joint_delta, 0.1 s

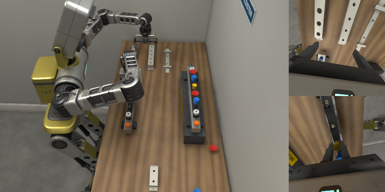R joints 108 7 -100 106 -75 78 12, 326 42 115, 0 0 -100, -99 11 0, 22. L joints 88 70 -78 102 -89 100 -65, 422 361 132, 0 0 -100, 99 -12 0, 110. Torso joints 388. Base. Camera 354 -1013 1113, 3 70 -71, 100 -5 -2

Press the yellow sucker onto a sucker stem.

R493497493500491493503490
